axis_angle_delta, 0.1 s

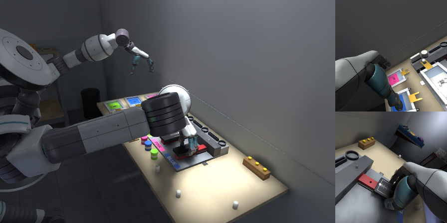R 774 -181 923, 0 1 -100, 0 -100 -1, 52, tips 21 21 153, 30 94 154, 6 94 154. L 824 433 1123, 0 0 -100, -100 0 0, 119, tips 22 14 152, 30 -130 154, 6 -130 154. Base. Camera 189 -933 1616, 47 75 -46, 86 -51 4

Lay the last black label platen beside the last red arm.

right position: 0.0 0.0 -0.5; gripper: 3.8; thumb: 0.2 2.4 -0.4; index: 0.0 -1.6 -0.3; middle: 0.1 -0.9 -0.2
left position: 0.0 0.0 0.0
